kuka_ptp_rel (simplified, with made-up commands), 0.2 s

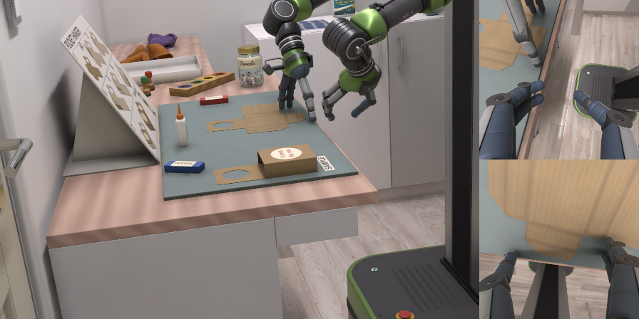R joints -29 0 75 41 -70 90, 376 17 26, 0 -1 -100, 27 -96 1, 126, tips 0 -75 145, 12 74 147, -12 74 147. L joints 15 -16 88 23 -108 -23, 294 149 43, 21 -56 -80, -98 -13 -17, 44, tips 0 31 145, 12 -30 146, -12 -30 146. Torso joints 808. Base. Camera 682 1694 489, -8 -94 -32, -99 12 -10

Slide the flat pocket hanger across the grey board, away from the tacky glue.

R: PTP_REL {A1 2.44, A2 3.48, A3 -3.34, A4 -0.01, A5 -0.79, A6 -0.59}
L: PTP_REL {A1 0.00, A2 0.04, A3 -0.05, A4 0.00, A5 -0.01, A6 0.00}
L: GRIP(45.0)
